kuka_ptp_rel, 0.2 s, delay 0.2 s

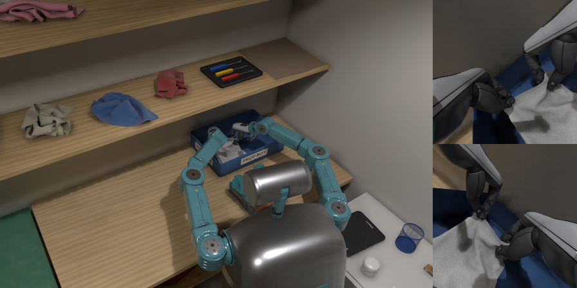R joints 109 24 -89 54 94 -40 8, 783 -115 64, 16 25 -95, 89 39 25, 0, tips 16 37 125, 22 49 125, 3 47 125. L joints 114 0 -97 48 62 -49 65, 783 -25 77, 25 -20 -95, -97 0 -25, 0, tips 14 -45 123, 24 -45 124, 3 -52 126. Torso joints 144. Base. Camera -567 525 1311, 70 -29 -65, -35 -94 4

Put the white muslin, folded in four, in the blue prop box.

R: PTP_REL {A1 -0.01, A2 -0.10, A3 0.00, A4 -0.10, A5 0.00, A6 0.00, A7 -0.01}
L: PTP_REL {A1 -0.11, A2 -0.01, A3 0.01, A4 -0.17, A5 -0.01, A6 0.12, A7 -0.12}
